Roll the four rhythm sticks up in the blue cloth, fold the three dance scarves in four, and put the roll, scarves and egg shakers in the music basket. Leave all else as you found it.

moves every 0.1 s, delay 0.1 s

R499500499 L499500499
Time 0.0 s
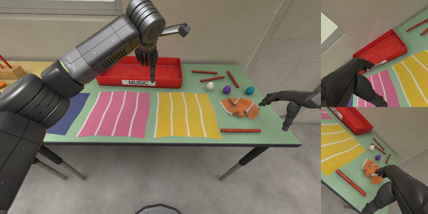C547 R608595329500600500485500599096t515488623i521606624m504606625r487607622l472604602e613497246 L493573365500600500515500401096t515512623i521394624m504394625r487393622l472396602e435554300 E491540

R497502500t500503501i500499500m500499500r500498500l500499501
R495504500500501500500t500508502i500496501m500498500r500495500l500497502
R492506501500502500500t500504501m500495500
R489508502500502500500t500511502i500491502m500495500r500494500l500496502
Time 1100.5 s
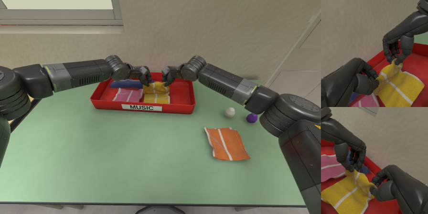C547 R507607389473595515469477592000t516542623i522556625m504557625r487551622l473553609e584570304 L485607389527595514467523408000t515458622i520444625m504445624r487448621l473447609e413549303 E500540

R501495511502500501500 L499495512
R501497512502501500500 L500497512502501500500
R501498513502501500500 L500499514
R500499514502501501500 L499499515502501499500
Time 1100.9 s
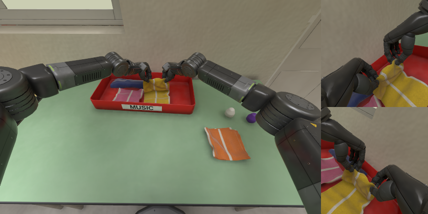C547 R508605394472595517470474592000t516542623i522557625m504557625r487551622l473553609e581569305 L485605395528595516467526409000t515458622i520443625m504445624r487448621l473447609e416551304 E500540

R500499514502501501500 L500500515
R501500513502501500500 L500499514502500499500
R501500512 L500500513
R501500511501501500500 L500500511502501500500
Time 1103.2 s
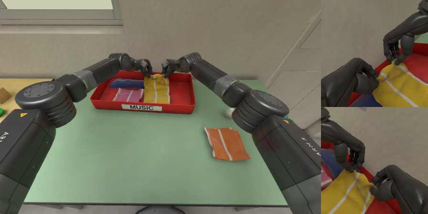C547 R508608408472594521472471592000t516542623i522557625m504557625r487551622l473553609e567570308 L485609409529594519465529411000t515458622i520443625m504445624r487448621l473447609e430563308 E500540

R500502491501499501500e512500499 L500501492e490494499
R500503490 L500502491
R501502490 L500502490
R500502490 L500503489500500499500
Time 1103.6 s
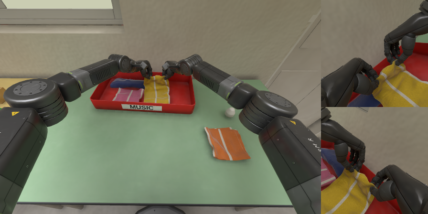C547 R507609405471593521472470591000t516542623i522556625m504557625r487551622l473553609e571570307 L485609406529594519466529411000t515458622i520444625m504445624r487448621l473447609e427561307 E500540

R500503489 L499503489
R500503489 L500503489
R501503490 L500502489
R501503490 L500503489499499500500
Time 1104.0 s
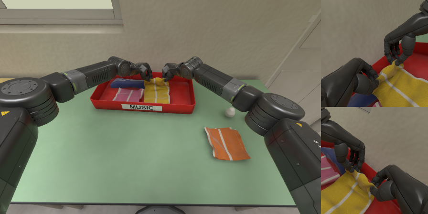C547 R508610401471593521472470591000t516542623i522556625m504557625r487551622l473553609e576571306 L485610402530593519466529411000t515458622i520444625m504445624r487448621l473447609e421559306 E500540

R500503489 L500503489
R500503488499499500500 L500503488
R500503489 L500503488e493490497
R501503489 L500503488e494490498
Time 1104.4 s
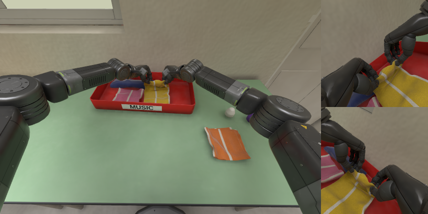C547 R508611397471594521471471591000t516542623i522556625m504557625r487551622l473553609e579572305 L485611398530594519467529410000t515458622i520444625m504445624r487448621l473447609e419557305 E500540

R500503489 L500503488499499501500e494492497
R500503489499499499500 L499504488e494496498
R500503490 L500503489e495496498
R501503490 L500503489499500500500e495496498
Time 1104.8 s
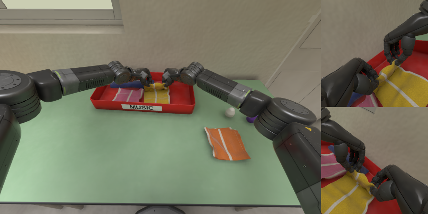C547 R508613393472594519470472591000t516542623i522557625m504557625r487551622l473553609e583573304 L485613393529594518467528410000t515458622i520444625m504445624r487448621l473447609e416553304 E500540

R500503490499499500500 L500503489
R500504490498499500500 L500504490498499501500
R500504491 L500504490498499501500
R501504491498500500500 L500504490498499501500
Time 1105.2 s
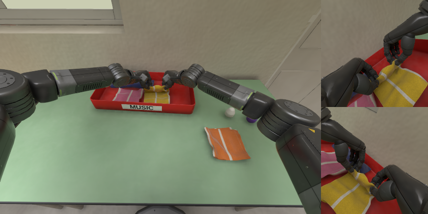C547 R508614389472594518469474592000t516542623i522556625m504557625r487551622l473553609e585574303 L485614390528595516468525409000t515458622i520444625m504445624r487448621l473447609e414552303 E500540

R500504491498499499500 L499504490
R500503491498499499500 L500504491498500501500
R500503491498499499500 L500504491
R501503492 L500504491498500501500
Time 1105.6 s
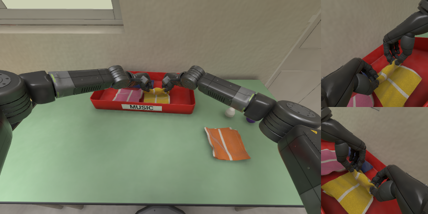C547 R508615386473595515468477592000t516542623i522556625m504557625r487551622l473553609e586574302 L485616386527595514468523408000t515458622i520444625m504445624r487448621l473447609e413552302 E500540

R500504493498499500500 L500503492498499501500
R500504494498499499500 L500503493498499501500
R500503494498499499500 L500503493498499501500
R500502494498499499500 L500504493498499500500
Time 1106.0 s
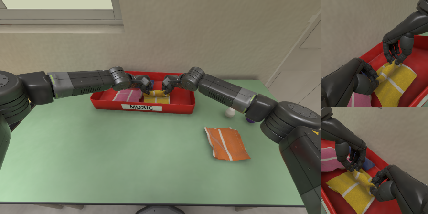C547 R508617384473596512467479592000t516542623i522556625m504557625r487551622l473553609e587575302 L485617384526596512469520407000t515458622i520444625m504445624r487448621l473447609e412552302 E500540

R501503495 L500503494498499500500
R501502496498500500500 L500503495
R500502497 L500502497499500501500
hold
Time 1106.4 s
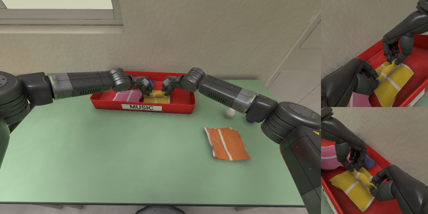C547 R508618382474596509467482592000t516542623i522556625m504557625r487551622l473553609e587575302 L485618382526596510470518406000t515458622i520444625m504445624r487448621l473447609e411552302 E500540

hold
hold
R500501498 L500501498
R500502497 L500502497
R500503496500500499500 L499503496
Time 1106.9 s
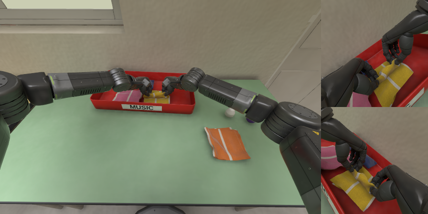C547 R507618382474596509467482593000t516542623i522556625m504557625r487551622l473553609e587575302 L485618381525596510470517406000t515458622i520444625m504445624r487448621l473447609e412552302 E500540

R500503496 L499503496
R500503496 L499503496
R500502496 L500502496499500500500i500508497
R500501496t500506498i499494498m500498499r500502500l500502500 L500501496t501495499i500506498m500501500r500499500l500498500
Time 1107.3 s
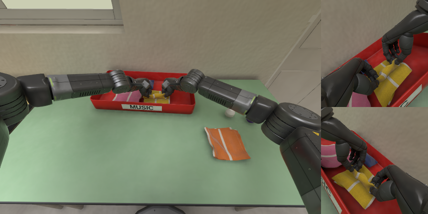C547 R507619380475596509466482592000t516542623i522556625m504557625r487551622l473553609e588575301 L485619380525596509470517406000t515458622i521444625m504445624r487448621l473447609e411553302 E500540

R500500497499500499500t500498500i499499499m500501500r500506500l500506500e501495501 L500499496499500500500t500502500i500501499m500497500r500494501l500494500
R500499497t499491501i499505500m500505500r501508499l500508500 L500499496499500500500t500509502i500495500m500493501r500491500l500491500
R500498497498500499500t499492501i500503500m499503500r500507500 L500498497499500500500t499507502i500497500m500496501r500493500l500494500
R500498496t499487501i500509500m499508500r500509500l500510500 L501498497498500500500t499512502i500491501m500492501r500491500l500493500e502493500
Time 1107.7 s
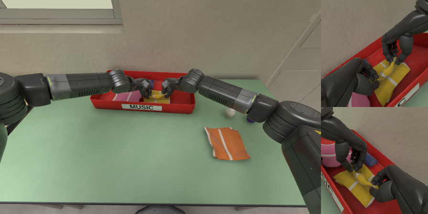C547 R507619379476597508466484593007t515537624i521558625m504559625r488557621l473559609e588574302 L485619379525596508470516406006t515463624i521442625m504441625r487442621l473440609e410552301 E500540

R500497496498500500500t500496500i500503500m500503500r500504500l500505500 L501497497498500501500t500504500i500497500m500498500r500497500l500496500
R500496496498499500500t500493500i500507500m500507500r500508500l500508500 L501496496498500501500t500508500i500493500m500493500r500493500l500492500
R500495497497500499500t500498500i500503500m500502500r500503500l500503500 L500495496497500501500t500500499i500500499m499500500r500499500l500498500
R500493497497500499500t500494500i500507500m500507500r500507500l500507500 L499493496497500501500t500506500i500495500m500494500r500494500l500494500
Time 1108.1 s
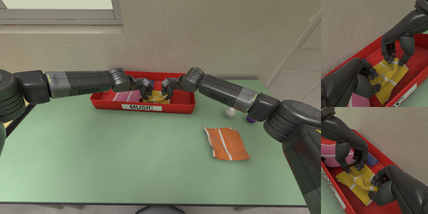C547 R508618378476597505466487593022t515528624i521565625m504565625r488565622l473568609e588573302 L485618378524597505470513406021t515471624i521435625m504435625r487435621l473433609e411550302 E500540

R500490496497500499500t500498500i500502500m500502500r500502500l500502500 L499490497497500501500t500502500i500498500m500498500r500498500l500498500
R501488496497500499500t500495500i500505500m500505500r500505500l500505500 L499488497497500501500t500507500i500493500m500493500r500493500l500493500
R501487496497500499500 L499487497497500501500i500495500
R502486497497500499500r500503500 L498486497497500501500
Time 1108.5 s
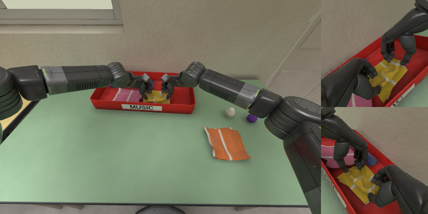C547 R508614377478597501466491594031t514524624i521570625m504570625r488570622l472572609e588571302 L485614377523597501470508405030t515476624i521431625m504430625r487430622l473428609e411547301 E500540

R502485498 L498485497
R503485499499500499500 L497485498
R503486499 L498486498
R502488499 L498488499499500500500
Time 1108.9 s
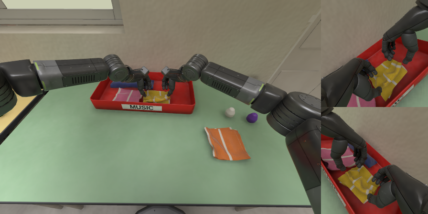C547 R509607376479598499466494594034t514522624i521572625m504572625r488572622l472574609e588567303 L483607376522598499470506405035t515478624i521428625m504428625r487427622l473425609e410544300 E500540

R502491499 L499491499e501492499
R501495499 L499495499e502493500
R501498499 Le501497500
hold
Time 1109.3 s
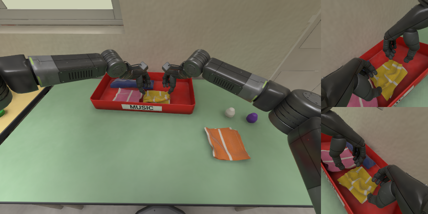C547 R509605376479598498466494594034t514522624i521572625m504572625r488572622l472574609e588565303 L483605376522598498470505405035t515478624i521428625m504428625r487427622l473425609e410542300 E500540

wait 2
R500501500499501499500i500501500 L496497499500501501500
R500501501499502499500t501500500i500499500r500499500l500499500 L492493498
R499500502500502499500t501504500 L488489497501501501500
R498500503500503498500t500501500m500499500 L486488495501501501500
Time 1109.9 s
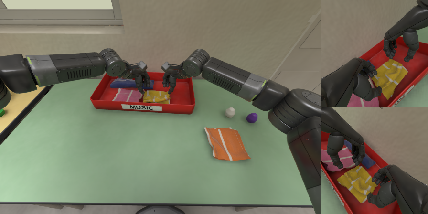C547 R509605377480598498467495594034t515522624i521572625m504572625r488572622l472574609e587565303 L481603376521598498469505405035t515478624i521428625m504428625r487427622l473425609e408541298 E500540

R497500504500504498500t500502500 L483488494501502502500
R497501505500504498500t500506499i500497500m500498500r500499500l500499500 L481488493501502502500
R497501506500504497500t500500501i500501500m500501500 L480488492501502502500
R497501506500504497500t500504499i500498500m500499500r500499500l500499500 L480489491501501502500
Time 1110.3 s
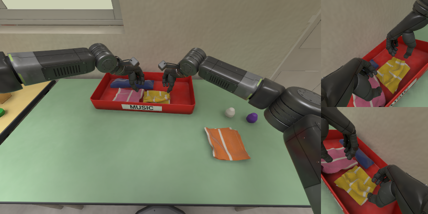C547 R509605379482598498471496596030t515525624i521570625m504571625r488571622l472573609e585564305 L475599374519598499467505406035t515478624i521428625m504428625r487427622l473425609e403540296 E500540

R495503506499505497500t500497500i500500501r500499500 L478490490501502502500
R493505507499506496500t500499500m500498500r500499500l500499500 L477490488501502502500
R490506508499507496500t500501500i500501500m500501500 L475491486500503502500e481496484
R489507509500507496500t501507499i500498499m500499500r500499500l500498500e477495506 L474492484500503503500e481495482
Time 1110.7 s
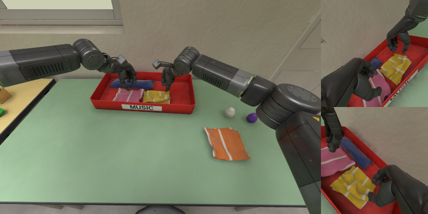C547 R507606382486599498478499598029t515526624i521570626m504570625r488570621l472572609e579563307 L466594370516599500464506407035t515478624i521428625m504428625r487427622l473425609e396538290 E500540

R489509509500507496500t501500500m500500501l500499500 L473492483501502503500e479496480
R488509509500507496500t500502500i500495500m500498500r500499500l500499500 L474492482501502503500
R488511508499507496500t499497501i500501500m500501500r500499500 L475494482501503502500
R489513508499507496500t500503500i500499500m500499500r500499500l500499500 L476494483500503502500
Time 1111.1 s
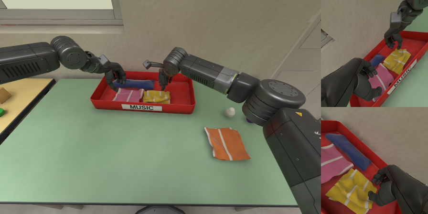C547 R502610386492600498489501599024t516528624i521567625m504569625r488569621l472571609e566562309 L454591363512599501460506408035t515478624i521428625m504428625r487427622l473425609e386537280 E500540

R491513506499507497500t500498500i500501500m500498500 L478494483500503502500
R493513504499506497500t500498500m500498500 L481495483501503502500
R495514502499505497500 L484496484501503502500
R496514501500505497500 L487496486501503502500
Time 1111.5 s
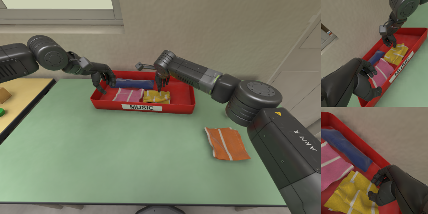C547 R498615389497600497498503600025t515527624i521567625m504568625r488568621l472570609e556564309 L445588356510600502457506410035t515478624i521428625m504428625r487427622l473425609e379539272 E500540

R498512501500504498500 L491497489500503501500
R499509500500503498500 L495499491500503501500
R500506500 L497500495
R500502499500501500500
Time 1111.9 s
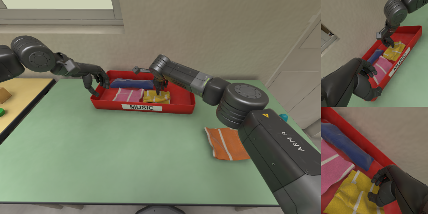C547 R498619389500600496503504600026t515526624i521567625m504568625r488568621l472570609e552565309 L442587353508600502453506412035t515478624i521428625m504428625r487427622l473425609e377540269 E500540

hold
R501500499
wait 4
L502500499
hold
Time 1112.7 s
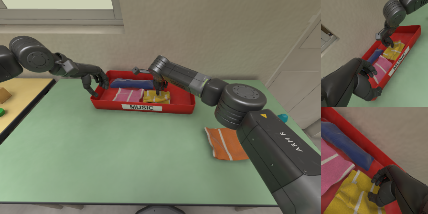C547 R497620389500600496504504600026t515526624i521567625m504568625r488568621l472570609e552565309 L441587352508600502453505412035t515478624i521428625m504428625r487427622l473425609e377540269 E500540

hold
hold
R500502499
R500503499
R499505499
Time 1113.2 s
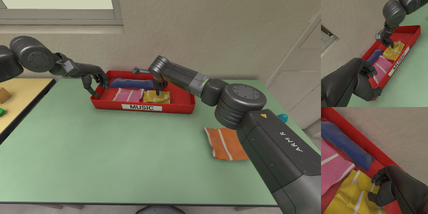C547 R497620389500600496504504600026t515526624i521567625m504568625r488568621l472570609e552566309 L441587352508600502453505412035t515478624i521428625m504428625r487427622l473425609e377540269 E500540

R499506498
R498507498
R499506498
R499506499
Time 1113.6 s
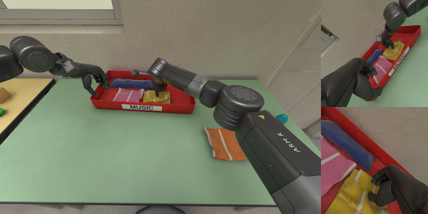C547 R497622389500600496504504600026t515526624i521567625m504568625r488568621l472570609e551567309 L441587352508600502453505412035t515478624i521428625m504428625r487427622l473425609e377540269 E500540

R499506499
R499505498
R499504498
hold
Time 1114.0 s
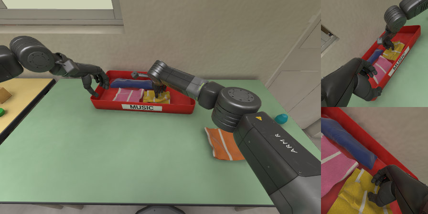C547 R496625389500600496504504600026t515526624i521567625m504568625r488568621l472570609e550568308 L441587352508600502453505412035t515478624i521428625m504428625r487427622l473425609e377540269 E500540

hold
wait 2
R500501499
R500502499
hold
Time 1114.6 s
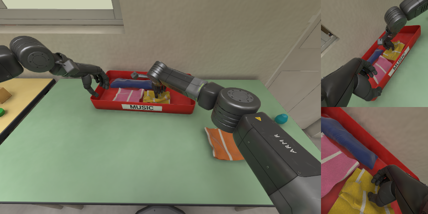C547 R495625389500600496504504600026t515526624i521567625m504568625r488568621l472570609e550568308 L441587352508600502453505412035t515478624i521428625m504428625r487427622l473425609e377540269 E500540

R501501499
R501501499 L501500499
R501502499
hold
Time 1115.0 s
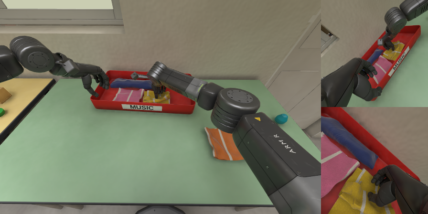C547 R495626389500600496504504600026t515526624i521567625m504568625r488568621l472570609e550568308 L441587352508600502453505412035t515478624i521428625m504428625r487427622l473425609e377540269 E500540

R501502499
hold
hold
R500501499
